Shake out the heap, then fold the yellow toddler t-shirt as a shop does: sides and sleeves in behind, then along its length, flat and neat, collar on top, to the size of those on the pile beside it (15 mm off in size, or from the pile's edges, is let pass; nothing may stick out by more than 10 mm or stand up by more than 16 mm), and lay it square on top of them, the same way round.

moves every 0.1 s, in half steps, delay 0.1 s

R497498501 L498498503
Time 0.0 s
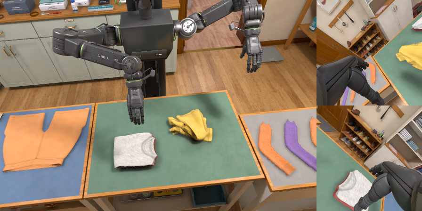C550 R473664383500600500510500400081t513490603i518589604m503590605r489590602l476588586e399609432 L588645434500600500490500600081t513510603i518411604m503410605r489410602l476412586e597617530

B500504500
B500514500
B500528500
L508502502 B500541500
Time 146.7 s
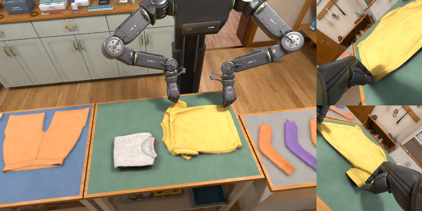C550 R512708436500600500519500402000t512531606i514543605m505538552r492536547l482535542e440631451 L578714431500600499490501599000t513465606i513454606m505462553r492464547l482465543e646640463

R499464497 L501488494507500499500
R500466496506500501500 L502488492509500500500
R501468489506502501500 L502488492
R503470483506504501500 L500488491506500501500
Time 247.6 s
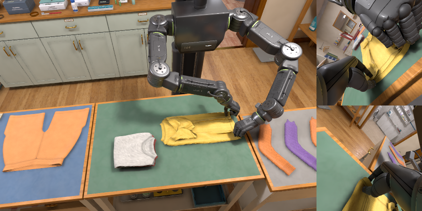C550 R582715416493599489600507505002t512527605i514546606m505536562r492534556l482533550e491652428 L585715385488597481598515510001t512472605i513452607m505464562r492466555l482467550e646652456

Lt500494500i501509498
Lt500493500
R497504501i500496499 L497504501t500492499
Rt501510498i500494498m500500499r500500499 Lt501492497i501505498
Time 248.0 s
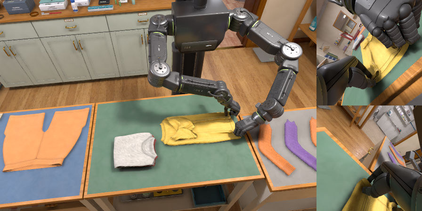C550 R583715416493599489600507505002t512525605i515542605m505536562r492534556l482533550e491652428 L586715385487597481598515510000t512470606i514457605m505464562r492466555l482467550e646652456

Rt502517495i502487495m500500497r500500497l501500498 Lt501484494i502513495m500500498r500500498l500500498
Rt503523492i504482491 L497502501t503478491i504519491m500500497l501500498
Rm500500497r500500497 Lt503475490i504520490r500500497l501500498
Rm500500497l501500498 Lt503476491m500500497l501499498
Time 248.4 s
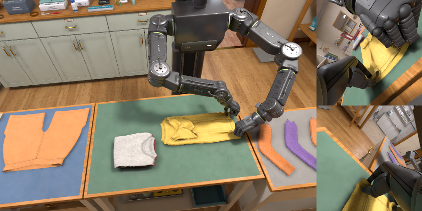C550 R582715416493599489600507505000t512527605i514541605m505536560r492534554l482533548e491652428 L586715385488597481598515510000t512469606i514458605m505464560r492466554l482467549e646652456

Rr500500498 L499502502r500500498
R499502502m500500497r500500498l500500498 Lm500500497r500500498l500500498
Rr500500498l500500498 Lr500500498l500500498
Rm500500498r500500498 L497504501m501500497r500500498
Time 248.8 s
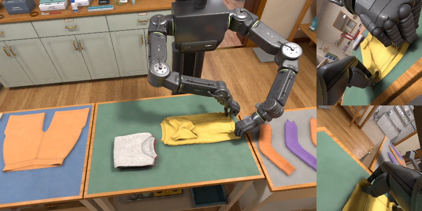C550 R582715416493599489600507505000t512527605i514541605m505536557r492533551l483533546e491652428 L586715385488597481598515510000t512468605i514458605m505464557r492466551l482467547e646652456

Rm500500498r500500498l500501498 Lr500500498l500500498
Rr500501498 L499502502m500500498r500499498
R497504501m500501498 Lm500499498l500499498
Rl500501499 Lr500499499
Rr499501499 L497504501m500499499r500499499
Ll500499499
Rl500501500
Rr500501499 Lr499499499
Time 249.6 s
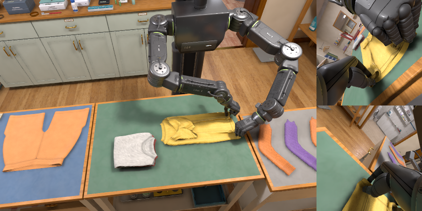C550 R582715416493599489600507505000t512527605i514541605m505538553r491535547l482535543e491652428 L586715385487597481598515510000t512468605i514458605m505462553r492465547l482465542e646652456

hold
hold
Rr500501500
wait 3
R497494501 L497494501
R497484501 L496484500
R497476501 L496474500503500499500
R495470502 L493468501t502483494i503515494
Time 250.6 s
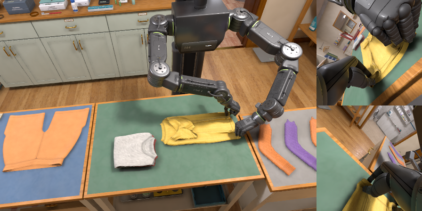C550 R582714416493599489600507505000t512528605i514541605m505538553r492536547l482535543e491651428 L585715385488597481598515510000t512468605i514458605m505462553r491464547l482465542e646652456

R492470502 L492466502t502487496i502511496
R490470501 L489468503
R490470501502500501500 L487470502l500500501
R488472500 L488472500t501487496r500500501
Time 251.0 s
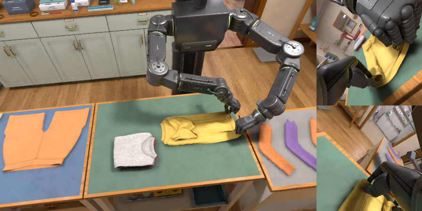C550 R581710416493599489600507505000t512528605i514541605m505538553r492536547l482535543e489649427 L584710385488598482598514510000t512469606i515457605m505462553r491464547l482465542e646649456

R490480501 L490482501m500500501
L495490502
hold
hold
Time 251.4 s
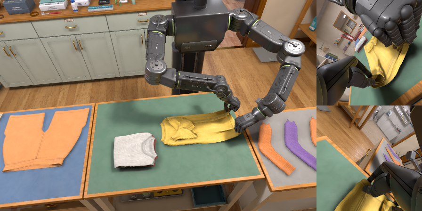C550 R580706416493599489600508505000t512528605i514541605m505538553r492536547l482535543e488647427 L583706385488598482598514510000t512469606i515457605m505462553r491464548l481465543e646648456

hold
hold
R505510503 L505508503
R511520504 L511518504497498501500
R516528504498500499500 L516526504
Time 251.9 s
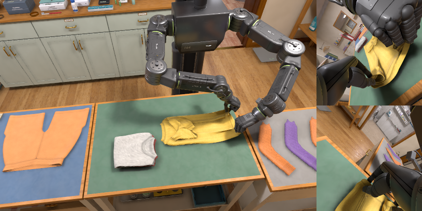C550 R580707416493599489600508505000t512528605i514541605m505538553r492536547l482535543e488647427 L583707385488598482598514510000t512469606i515457605m505462554r491464548l481465543e646648456

R514530503 L516528504
R509532505 L513528505
R505530503 L509526505e497510501
R501520503 L505518503
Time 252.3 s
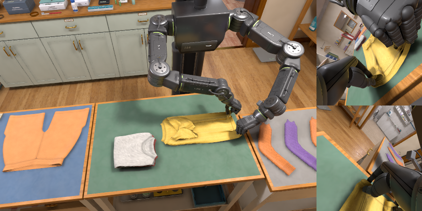C550 R583712417493599489600508505000t512528605i514541605m505538553r492536547l482535543e491650428 L586712386487597481598515511000t512469606i515457605m505462554r491464548l481465543e647651457

R499510502
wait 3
Lt501488496i501510496
L496496503t500498498i499500499m500501503r500501502l501501502
Lt500512499i498484501m500501506r500501503
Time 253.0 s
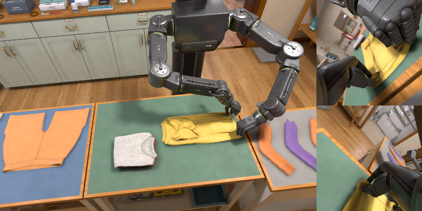C550 R583715417493599489600507505000t512528605i514541605m505538553r492536547l482535543e492652428 L587714386488597481598515511000t512469606i515458605m505462554r491464548l481465543e647651457

L496496503t501519499i498472501m500501507r500501504l500501503
L497496501501502498500t501519499i499476499m500500505l500501502
L497496501t500511499i499488498m500500502
L496496500t500504500i500497499m500500502r500500502l500500501
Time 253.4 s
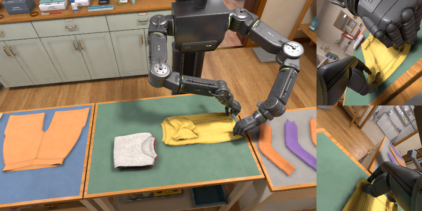C550 R583714417493599489600507505000t512528605i514541605m505538553r492536547l482535543e492652428 L587713386488597481598515511023t513485605i513435606m505464561r491465552l481466546e647651457

L496496503l500500501
L496496503r500500502l501500501
Ll501500501
Ll500500501
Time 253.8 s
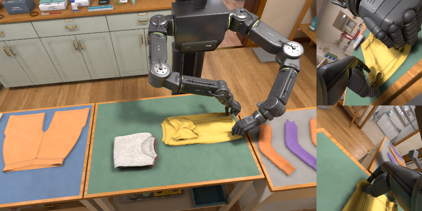C550 R583714417493599489600507505000t512528605i514541605m505538553r492536547l482535543e492652428 L586713385488598481598514510029t513489605i513432605m505464563r491465554l482467548e647651457

Lr500501501l500500501
Ll500500501
hold
L495490502499498497500
L490480501499498493500l501500501
L486474501500498491500
L486474501500498491500
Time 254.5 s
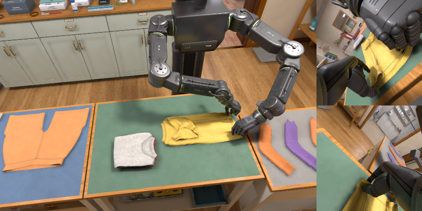C550 R583715417493599489600507505000t512528605i514541605m505538553r492536547l482535543e492652428 L586712385490598481599513511029t513489605i513432605m505464563r491466555l482467549e647649456

L490482501
L495490502500500496500
hold
hold
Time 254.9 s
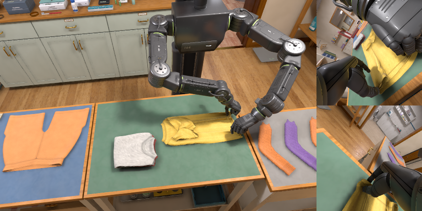C550 R583714417493599489600507505000t512528605i514541605m505538553r492536547l482535543e492652428 L584709385494598481599509512029t513489605i513432605m505464563r491466555l482467550e646646455

hold
L496504503t500498500i500502500
L495510502501500498500t500492499i500508499m500500499r500500499l500500499
L492516502500498496500t500498500i500502500r501500500l500501500
L492518502t500492499i500508499m500500499r500500499l500500499
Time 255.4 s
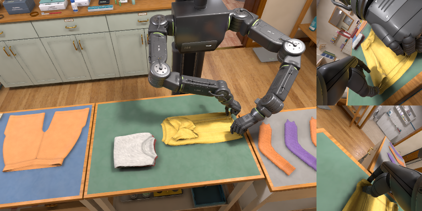C550 R583714417493599489600507505000t512528605i514541605m505538553r492536547l482535543e492652428 L584709385494598481599508512025t513487605i513435605m505464563r491466555l482467550e646646455

L494518503500498496500t500502500i500498500m500500501r500500501l500500501
L495518502500500496500m500500501
Li500496501
L497506501501500498500
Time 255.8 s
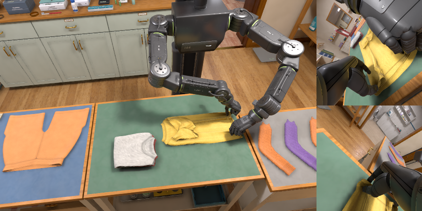C550 R583714417493599489600507505000t512528605i514541605m505538553r492536547l482535543e492652428 L583713385497598482599505512022t513485604i513437605m505464563r492466555l482467550e644647454

hold
hold
hold
L498500503
L497504501
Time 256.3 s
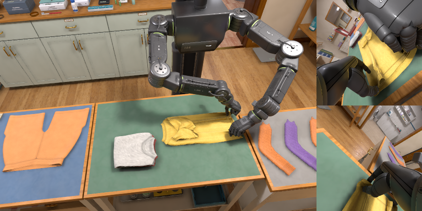C550 R583714417493599489600507505000t512528605i514541605m505538553r492536547l482535543e492652428 L583714385498598482599504512024t513486604i513435606m505464563r492466556l482467550e644648454

L497508501
L497512501
L499510502
L499508502
